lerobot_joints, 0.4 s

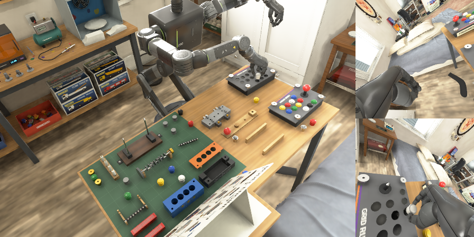R joints 100 8 -89 85 70 -60 38, 532 128 891, 0 0 -100, 71 70 0, 12, tips 15 28 124, 15 66 125, 6 45 64, -10 41 57, -22 41 52. L joints 141 101 -101 125 77 -91 39, 369 462 993, 0 0 -100, -95 -30 0, 0, tips 12 -44 121, 24 -47 125, 7 -54 126, -10 -42 61, -22 -40 55. Torso joints 195. Base. Camera 1192 -866 1735, -59 40 -70, 63 77 -10
{"right_j1.pos": 99.9, "right_j2.pos": 8.0, "right_j3.pos": -88.8, "right_j4.pos": 84.8, "right_j5.pos": 69.8, "right_j6.pos": -60.4, "right_j7.pos": 37.6, "right_grip.pos": 13, "right_thumb_x.pos": 15.0, "right_thumb_y.pos": 28.4, "right_thumb_z.pos": 124.2, "right_index_x.pos": 15.2, "right_index_y.pos": 66.1, "right_index_z.pos": 125.1, "right_middle_x.pos": 6.5, "right_middle_y.pos": 44.7, "right_middle_z.pos": 64.1, "right_ring_x.pos": -10.4, "right_ring_y.pos": 41.4, "right_ring_z.pos": 57.5, "right_little_x.pos": -21.7, "right_little_y.pos": 41.2, "right_little_z.pos": 51.8, "left_j1.pos": 140.9, "left_j2.pos": 100.8, "left_j3.pos": -101.2, "left_j4.pos": 124.7, "left_j5.pos": 76.8, "left_j6.pos": -91.2, "left_j7.pos": 38.7, "left_grip.pos": 0, "left_thumb_x.pos": 12.3, "left_thumb_y.pos": -44.3, "left_thumb_z.pos": 121.0, "left_index_x.pos": 23.7, "left_index_y.pos": -47.4, "left_index_z.pos": 124.7, "left_middle_x.pos": 6.5, "left_middle_y.pos": -53.6, "left_middle_z.pos": 126.2, "left_ring_x.pos": -10.1, "left_ring_y.pos": -41.7, "left_ring_z.pos": 60.8, "left_little_x.pos": -21.7, "left_little_y.pos": -40.2, "left_little_z.pos": 55.0, "t1.pos": 195.3, "forward.pos": 0.0, "left.pos": 0.0, "turn_left.pos": 0.0}

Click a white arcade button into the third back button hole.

{"right_j1.pos": 98.2, "right_j2.pos": 8.1, "right_j3.pos": -89.6, "right_j4.pos": 84.7, "right_j5.pos": 68.4, "right_j6.pos": -59.1, "right_j7.pos": 37.4, "right_grip.pos": 0, "right_thumb_x.pos": 15.2, "right_thumb_y.pos": 35.7, "right_thumb_z.pos": 122.4, "right_index_x.pos": 16.1, "right_index_y.pos": 59.5, "right_index_z.pos": 123.5, "right_middle_x.pos": 6.5, "right_middle_y.pos": 44.8, "right_middle_z.pos": 64.1, "right_ring_x.pos": -10.6, "right_ring_y.pos": 41.6, "right_ring_z.pos": 57.4, "right_little_x.pos": -21.1, "right_little_y.pos": 40.4, "right_little_z.pos": 52.3, "left_j1.pos": 141.0, "left_j2.pos": 100.8, "left_j3.pos": -101.2, "left_j4.pos": 124.7, "left_j5.pos": 76.8, "left_j6.pos": -91.2, "left_j7.pos": 38.7, "left_grip.pos": 0, "left_thumb_x.pos": 12.4, "left_thumb_y.pos": -42.9, "left_thumb_z.pos": 121.1, "left_index_x.pos": 23.5, "left_index_y.pos": -46.9, "left_index_z.pos": 125.0, "left_middle_x.pos": 6.1, "left_middle_y.pos": -50.7, "left_middle_z.pos": 124.4, "left_ring_x.pos": -10.1, "left_ring_y.pos": -41.7, "left_ring_z.pos": 60.8, "left_little_x.pos": -21.0, "left_little_y.pos": -40.2, "left_little_z.pos": 54.2, "t1.pos": 195.3, "forward.pos": 0.0, "left.pos": 0.1, "turn_left.pos": 0.0}
